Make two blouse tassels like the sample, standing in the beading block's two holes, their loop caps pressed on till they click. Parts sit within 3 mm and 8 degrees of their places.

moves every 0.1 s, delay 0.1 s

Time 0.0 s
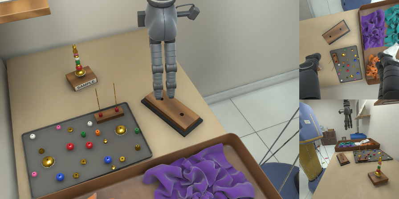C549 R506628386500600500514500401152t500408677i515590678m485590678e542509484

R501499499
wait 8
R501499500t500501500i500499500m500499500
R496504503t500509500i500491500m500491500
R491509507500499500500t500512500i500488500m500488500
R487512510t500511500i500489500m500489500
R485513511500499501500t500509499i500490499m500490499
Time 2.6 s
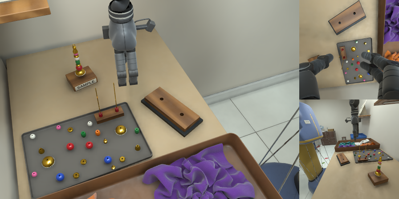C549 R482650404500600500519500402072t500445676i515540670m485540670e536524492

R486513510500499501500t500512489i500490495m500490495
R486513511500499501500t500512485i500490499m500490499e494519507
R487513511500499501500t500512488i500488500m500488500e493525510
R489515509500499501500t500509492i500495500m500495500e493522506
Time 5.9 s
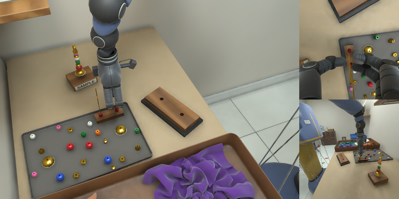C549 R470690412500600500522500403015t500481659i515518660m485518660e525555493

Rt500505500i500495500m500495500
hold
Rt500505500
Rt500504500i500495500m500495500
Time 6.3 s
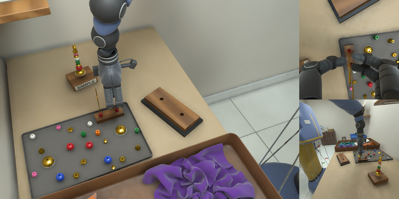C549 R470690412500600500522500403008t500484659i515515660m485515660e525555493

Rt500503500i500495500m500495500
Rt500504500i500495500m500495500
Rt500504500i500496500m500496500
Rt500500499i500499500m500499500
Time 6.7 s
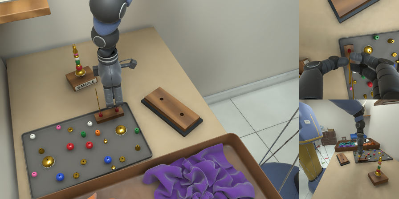C549 R470690412500600500522500403000t500489659i515509660m485509660e525555493

R501495499t500501499i500499500m500499500
R501488499i500499499
R501481499t500502499i500498499m500499499
R502476499
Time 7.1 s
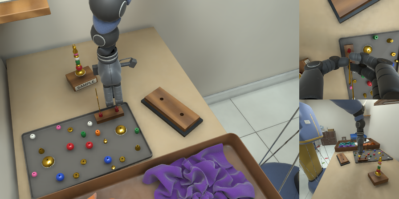C549 R470688412500600500522500403000t500490658i515508660m485508660e526554493

R508474499
R519474497i500499500
R532479495e507488509
R543486493e508490511
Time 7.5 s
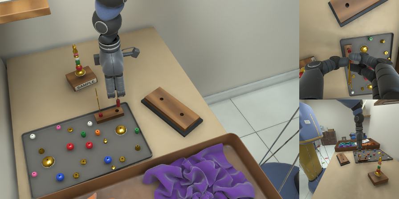C549 R475676411500600500522500402000t500490658i515508660m485507659e530547497

R549492493e507496512
R551494493e506499511
R550494493e506497511
R551494493e505498509
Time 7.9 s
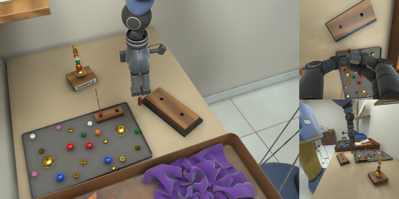C549 R494673409499600500522500403000t500490658i515508660m485507659e532544502

R551494493e504498507
R550494493e503499504
R546499494e501502501
R537508495e498507500
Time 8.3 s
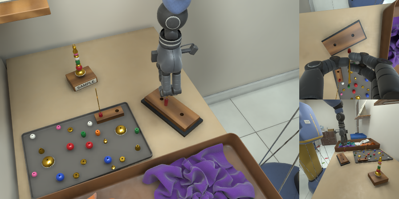C549 R518671407499600500522500403000t500490658i515508660m485507659e534542504

R526515496e496512499
R513517497e495514499
R504514499e496513499
Re499506501
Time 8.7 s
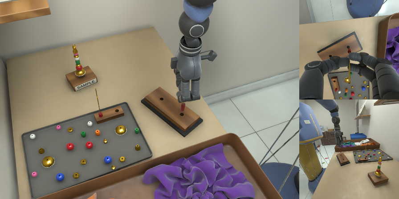C549 R527676406499600500522500403000t500490658i515508660m485507659e532546503

hold
hold
Ri500499499
R501501499
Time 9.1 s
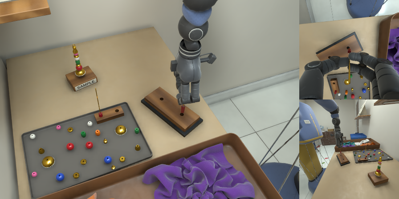C549 R527678406500600500522500403000t500490658i515508660m485507659e532546503

R502505501501501500500
R502507502
R502506501501500501500
R502504501
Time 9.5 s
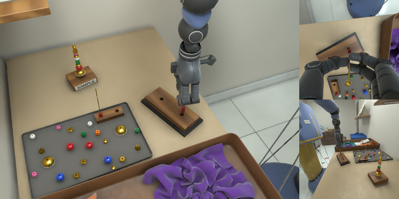C549 R528680406500600501521501402000t500490658i515507660m485507659e531548503

R501502500
R501502499
R501503499
R501504499
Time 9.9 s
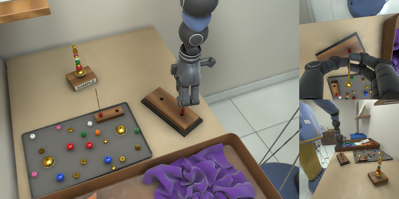C549 R528682407499600501522501402000t500490658i515507660m485507659e531549502

R501505499
R501505499
R501505499
R501505499
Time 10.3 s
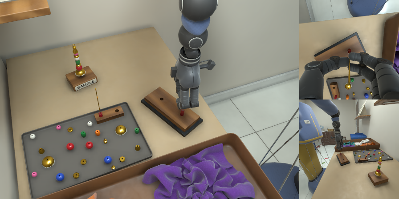C549 R528685407499600501522501402000t500490658i515508660m485507659e530551502

R501504499
R501502499
hold
hold
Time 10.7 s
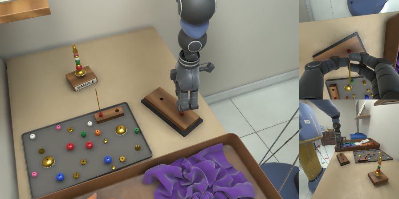C549 R528687407499600501522501402000t500490658i515508660m485507659e530553501

Ri500499500
hold
Rt500499500i500501500m500501500
Rt500498500i500502500m500502500
Rt500496500i500504500m500504500
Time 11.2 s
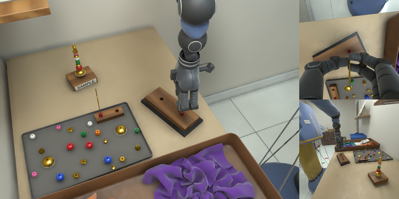C549 R528687407499600501522501402000t500490658i515508660m485508659e530553502

Rt500495500i500505500m500505500
Rt500493500i500508500m500508500
Rm500507501
hold
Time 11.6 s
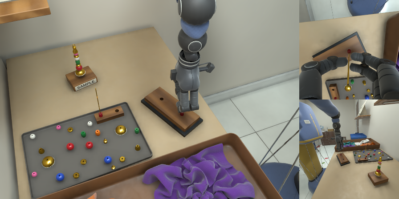C549 R528687407499600501522501402008t500484658i515514660m485514659e530553502

hold
hold
R502491499t500499501
R502480499e505488502
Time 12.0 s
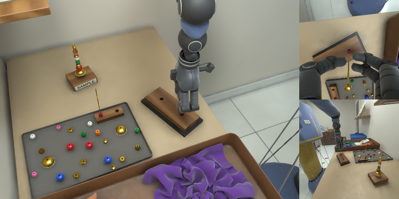C549 R528687407499600501522501402013t500482658i515517660m485517660e530553502

R501469499e509478505
R501461499
R500458499
R498459499
